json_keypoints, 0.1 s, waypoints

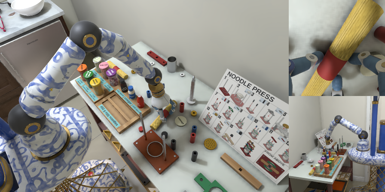R 546 -143 24, 4 -20 -98, 20 -96 21, 43, tips 0 -32 146, 24 15 145, -24 14 145. Base. Camera 167 -579 878, 34 54 -77, 77 -63 -10
{"arm": {"points": [540.2, -117.9, 141.2, 539.2, -112.3, 17.2, 551.9, -172.8, 30.5], "thumb": [0.0, -32.5, 146.2], "index": [24.4, 14.8, 144.9], "middle": [-23.8, 14.4, 145.1]}, "base": [0.0, 0.0, 0.000]}

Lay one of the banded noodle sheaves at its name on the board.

{"arm": {"points": [540.7, -117.8, 171.9, 541.3, -123.3, 50.3, 549.9, -162.0, 58.9], "thumb": [0.0, -15.6, 140.8], "index": [9.5, 5.9, 138.6], "middle": [-7.7, 4.1, 138.6]}, "base": [-0.5, 0.2, 0.000]}
